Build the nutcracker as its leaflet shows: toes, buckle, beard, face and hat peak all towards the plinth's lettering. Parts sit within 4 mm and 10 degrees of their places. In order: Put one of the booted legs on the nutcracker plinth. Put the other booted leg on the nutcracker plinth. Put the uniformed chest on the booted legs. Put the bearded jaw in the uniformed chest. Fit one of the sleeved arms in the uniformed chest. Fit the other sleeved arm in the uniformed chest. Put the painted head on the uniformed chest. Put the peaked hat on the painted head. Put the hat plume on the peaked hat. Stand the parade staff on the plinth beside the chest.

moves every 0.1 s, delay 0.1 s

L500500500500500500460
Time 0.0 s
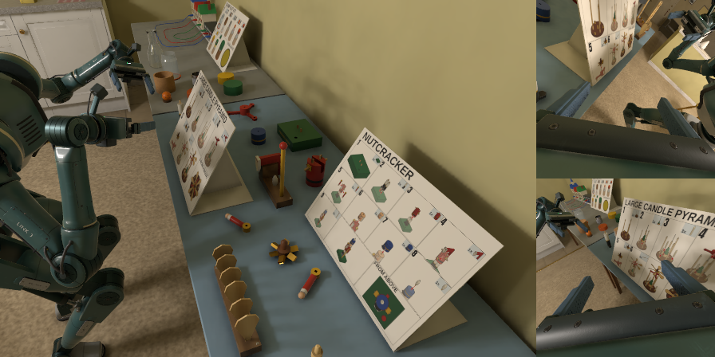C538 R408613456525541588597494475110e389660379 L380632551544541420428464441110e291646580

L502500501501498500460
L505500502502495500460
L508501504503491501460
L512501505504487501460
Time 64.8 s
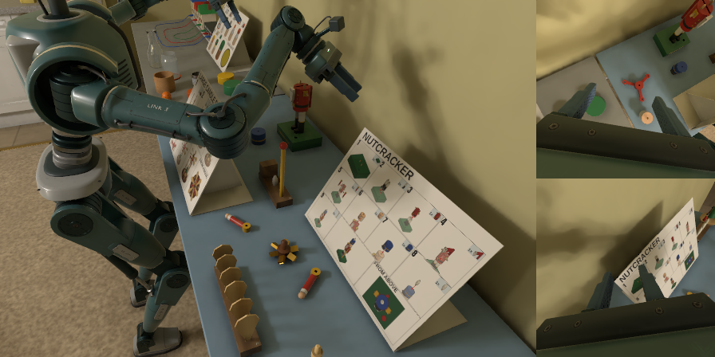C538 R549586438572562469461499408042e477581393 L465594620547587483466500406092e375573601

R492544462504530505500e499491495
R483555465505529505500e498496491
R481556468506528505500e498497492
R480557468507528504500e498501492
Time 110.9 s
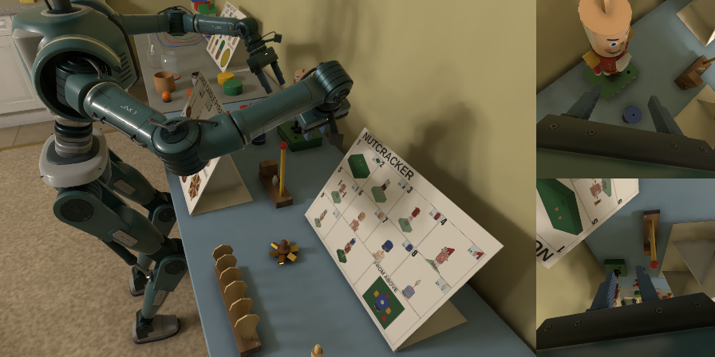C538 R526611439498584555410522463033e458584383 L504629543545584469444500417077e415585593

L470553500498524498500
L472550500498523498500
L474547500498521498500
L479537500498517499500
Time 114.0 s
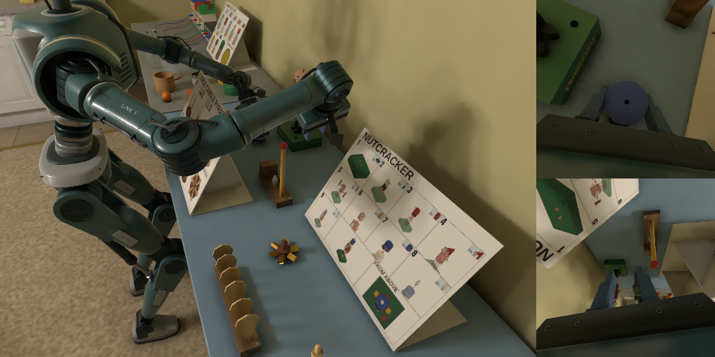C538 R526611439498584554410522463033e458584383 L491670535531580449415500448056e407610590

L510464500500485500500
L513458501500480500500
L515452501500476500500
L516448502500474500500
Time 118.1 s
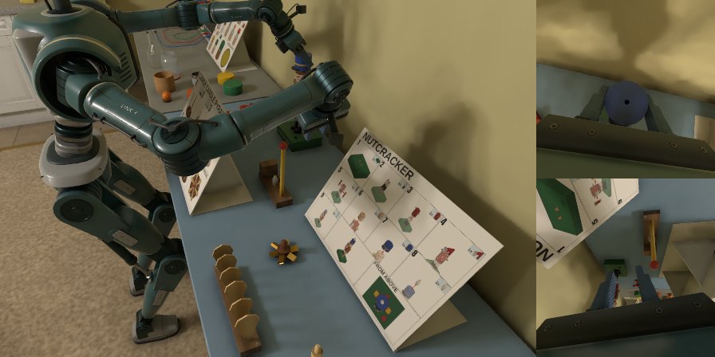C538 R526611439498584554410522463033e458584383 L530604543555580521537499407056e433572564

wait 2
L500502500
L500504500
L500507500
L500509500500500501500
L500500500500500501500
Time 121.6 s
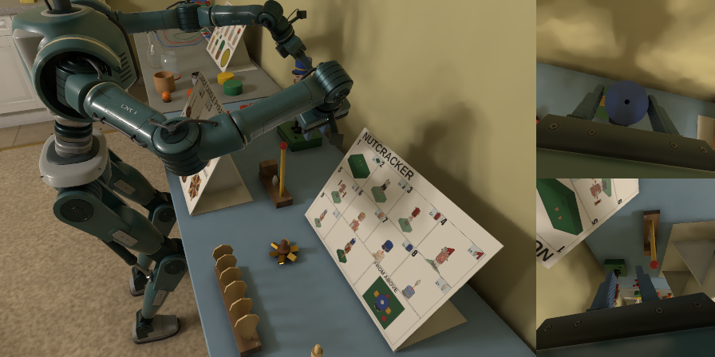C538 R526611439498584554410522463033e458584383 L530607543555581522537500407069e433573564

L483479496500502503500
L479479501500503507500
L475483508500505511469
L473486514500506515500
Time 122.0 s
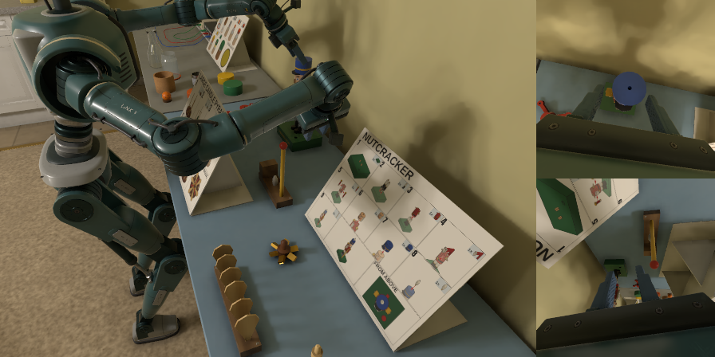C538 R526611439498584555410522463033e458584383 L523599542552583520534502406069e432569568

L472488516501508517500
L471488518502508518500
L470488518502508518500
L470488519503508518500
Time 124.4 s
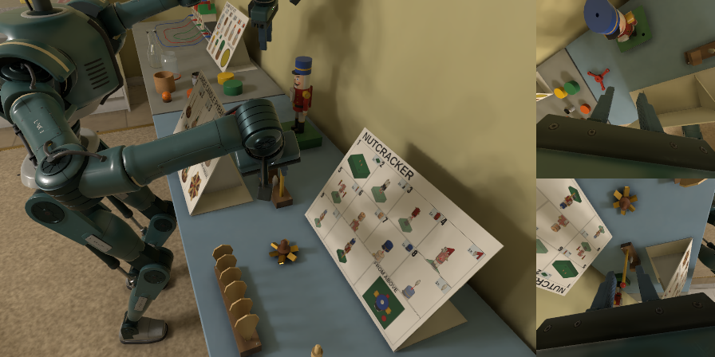C538 R496611395514584553403522490033e420584361 L496584522503597525467525409038e437552554

B485502447
B489501459
B493500476
B497500489
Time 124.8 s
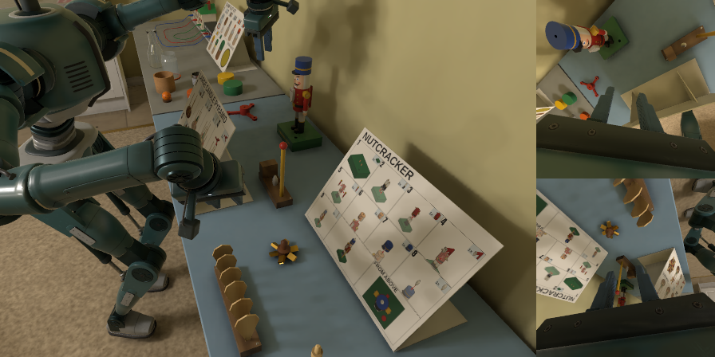C538 R477611376521584550403523504033e394584353 L495584502506597525454525414038e441552541

B499500489
B498500475
L500500499 B495500458
B492500445
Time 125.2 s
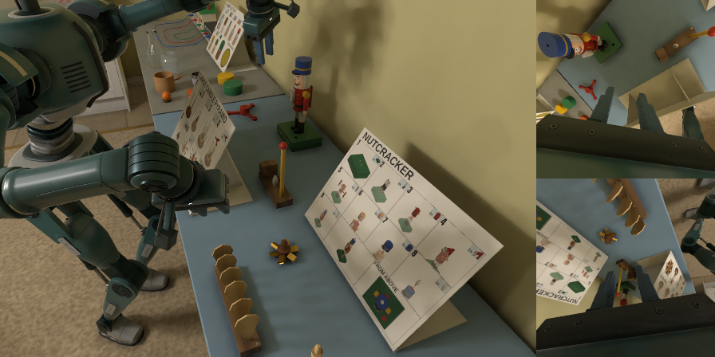C538 R470611370524584549403522509033e387584351 L496584495507597524450524417038e443552537

B491500435
B490500429
B490500427
B491501430
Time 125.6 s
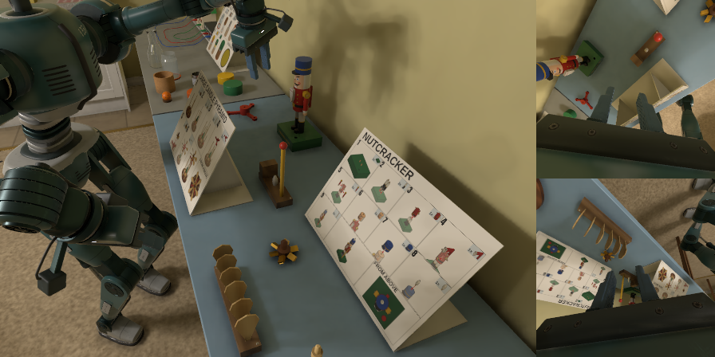C538 R443611349533584543407522528033e359584347 L492584467512597522435524428038e448552519

B492501438
B494500449
B495500463
B497500479
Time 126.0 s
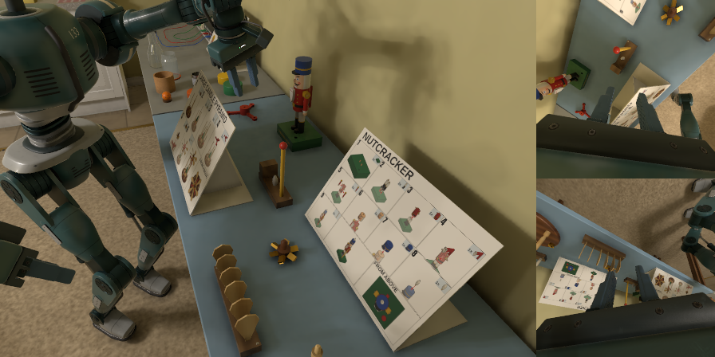C538 R416611335540584537413523543033e331584348 L484584443516597520423525441038e451552501

hold
hold
hold
hold
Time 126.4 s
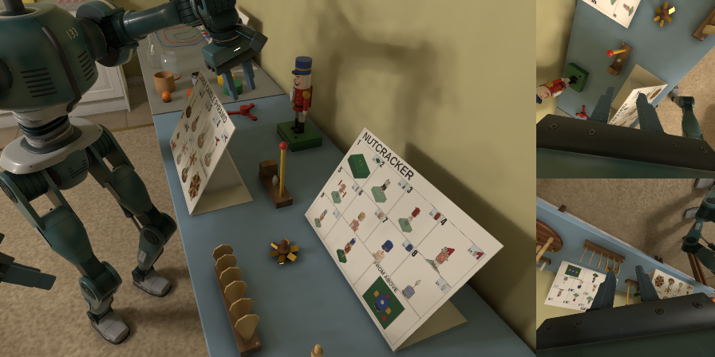C538 R412611334541584536414522545033e326584349 L483584440516597519422524442038e451552497

hold
L503507504498502500500e504500510
L508516510496505500500e508500523
L515531520493509500500e513505542
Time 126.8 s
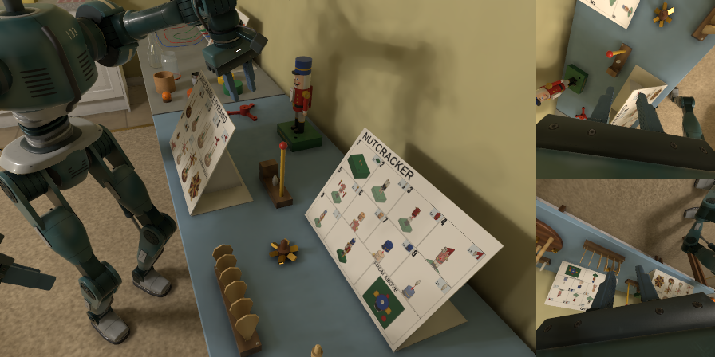C538 R412611334541584536414522545033e326584349 L484586441517597517421524444038e451552499

L521544527490512500500e516516554
L523552531488514500500e515527559
L523553531487514501500e510535558
L520553529486511501500e505537553
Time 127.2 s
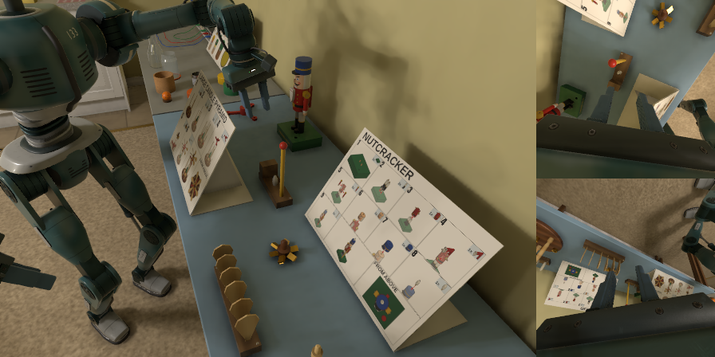C538 R412611334541584536414522545033e326584349 L493605452519598500412517455038e457558519

L516554527486507500500
L510558523485502499500
L505561519484496499500
L501561515483491498500
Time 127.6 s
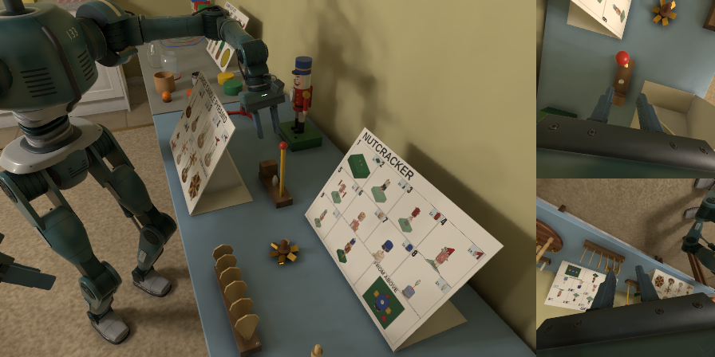C538 R412611334541584536414522545033e326584349 L499629463519596478409508459038e458573541

L500559513484489497500
L499551512486491497500
L499539509489493498500
L499521505493496499500
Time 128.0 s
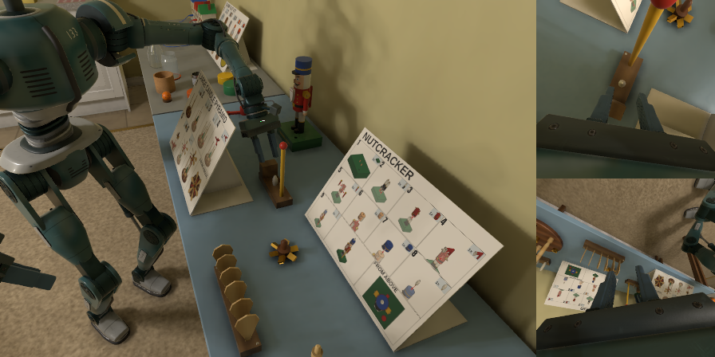C538 R412611334541584536414522545033e326584349 L499652469526588461416501446038e453585554

L500508501
hold
hold
L505507497501500500500
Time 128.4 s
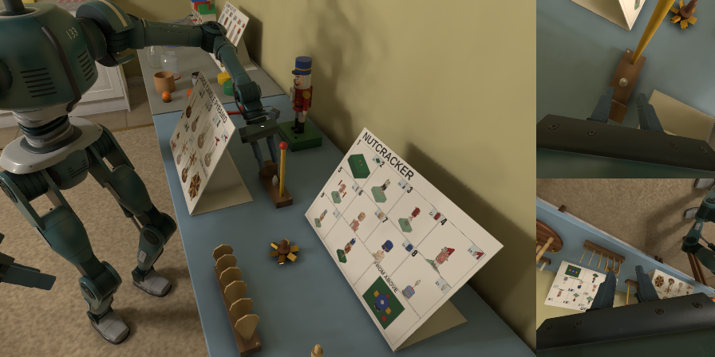C538 R412611334541584536414522545033e326584349 L499655469528586458417500444038e452588556

L509515493
L511523489
L511525488e506510479
L508523489e505508481
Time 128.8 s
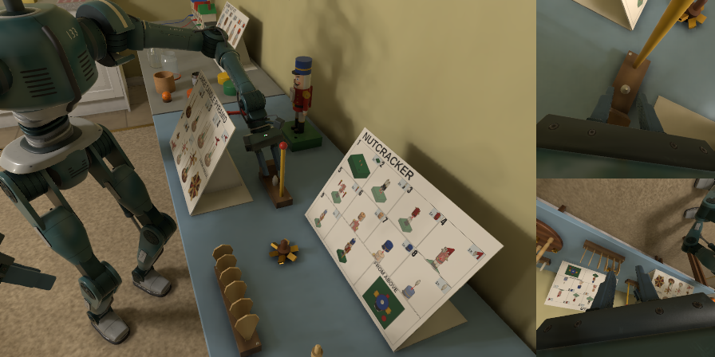C538 R412611334541584536414522545033e326584349 L503662466528587459417500444038e453590552

L506516492
L503509496
hold
hold
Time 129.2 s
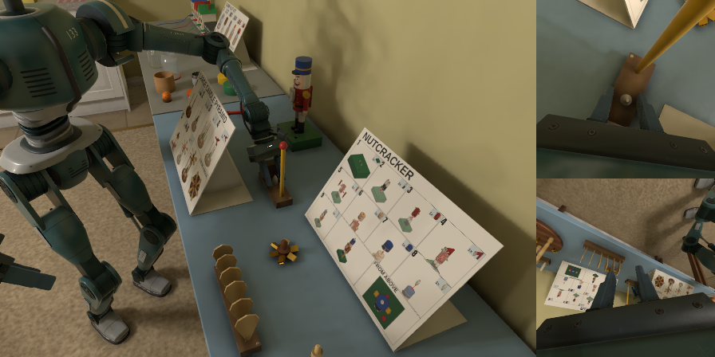C538 R412611334541584536414522545033e326584349 L505669463528587459417500444038e454593545

L500500500500499500469
L500500500
hold
hold
hold
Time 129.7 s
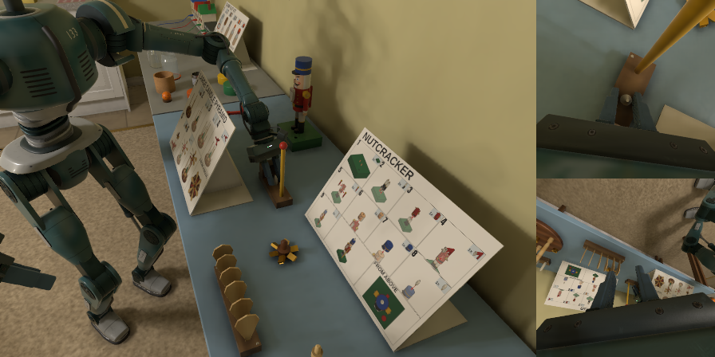C538 R412611334541584536414522545033e326584349 L505668463528587459418500443019e454593545

hold
hold
hold
L500494500
L500487500
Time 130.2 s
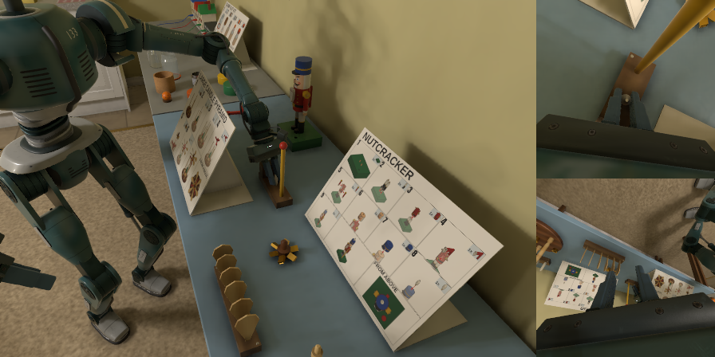C538 R412611334541584536414522545033e326584349 L505668463528587459418500443014e454593545

L501476500
L501465500
L501451500500498500500
L500439500501497500500
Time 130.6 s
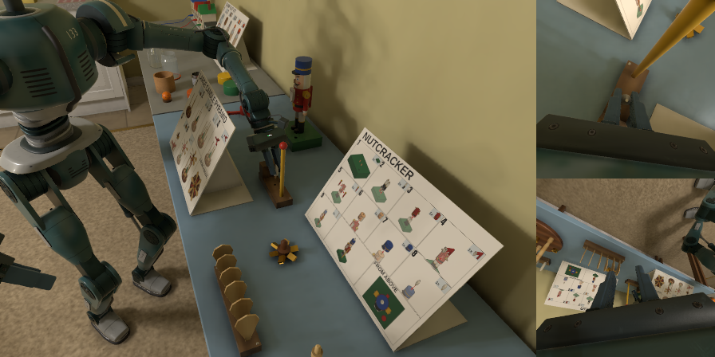C538 R412611334541584536414522545033e326584349 L505656463528587459418500443014e454590548

L501433500501497500500
L501433500500497500500e501474504
L501433500500496500500e501473502
L501433500500496501500e501474498
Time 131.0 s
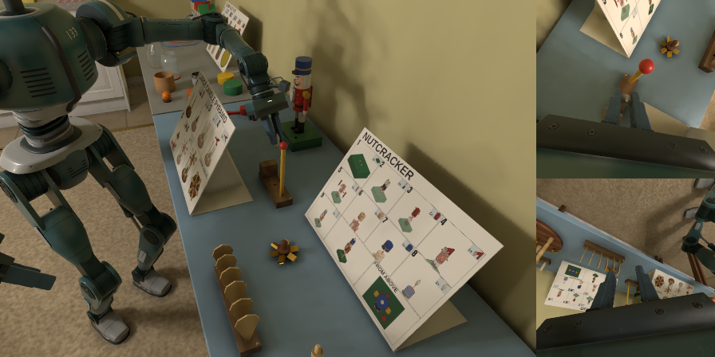C538 R412611334541584536414522545033e326584349 L505628463531587461421500439014e455580551

L501433500500496501500
L501433498500497500500
L499439488501496500500
L496448475501496500500
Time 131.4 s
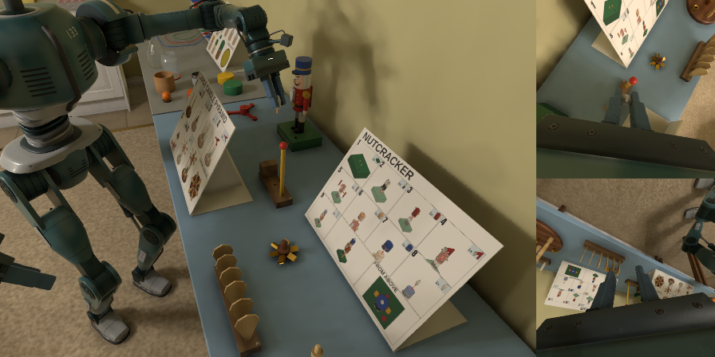C538 R412611334541584536414522545033e326584349 L505600463532587462424500435014e455569550

L492467456500496500500
L489485442500496500500
L488497435500496500500e503487443
L488499436500497499500
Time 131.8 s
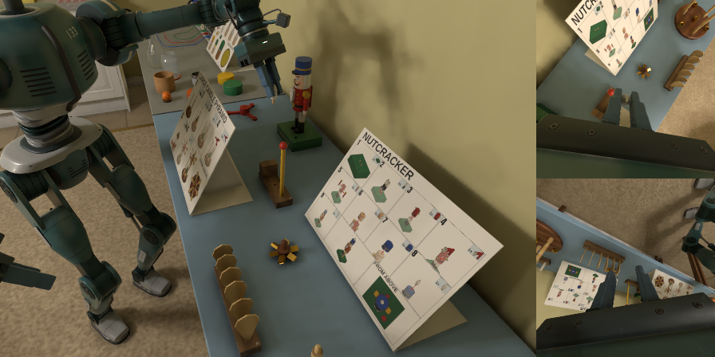C538 R412611334541584536414522545033e326584349 L501588443533588465428499431014e458561533

L489499446499497499500
L492500459
L496501478
L499501493
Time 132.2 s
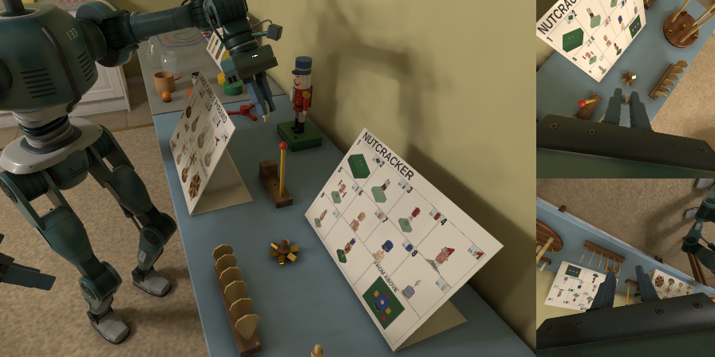C538 R412611334541584536414522545033e326584349 L497588422535587466430500428014e456558511

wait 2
L500500500
hold
B501500503
B503499510
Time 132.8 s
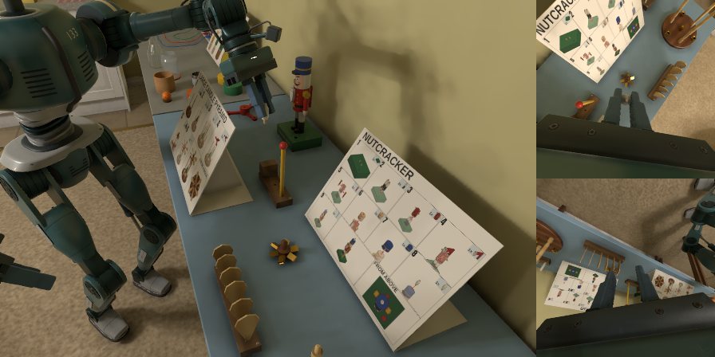C538 R412611334541584536414522545033e326584349 L497588422535587465430499428014e456558510

B506497520
B509495531
B512494542
B515494552
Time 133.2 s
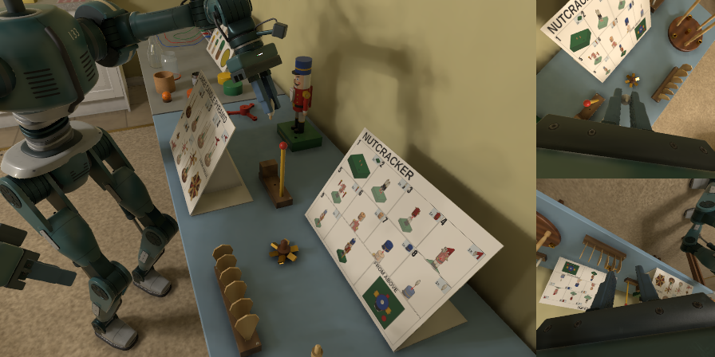C538 R421611336539584538411522541033e334584346 L501588428537587467434499425014e456558514

B517493559
B519492566
B521491572
B522490577
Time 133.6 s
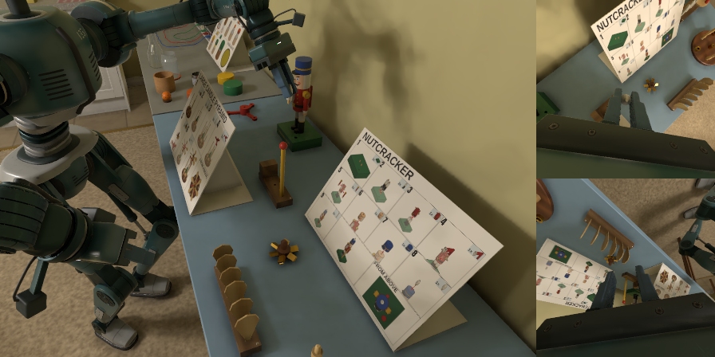C538 R450611345532584544406522525033e362584341 L513588450542587474448499415014e453558527

B523490580
B524490582
B524491580
B523491579
